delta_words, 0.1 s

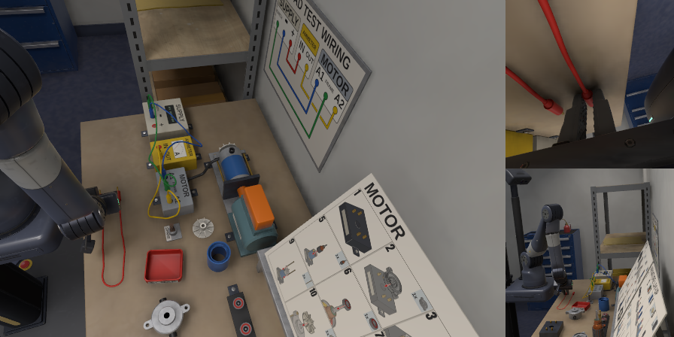R -321 749 408, -23 76 61, -94 0 -35, 11. Base. Camera 765, 9 80 59, 99 -12 0

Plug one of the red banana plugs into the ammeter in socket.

R up 7 tipnear 1 tipright 1 close 11 B500500500
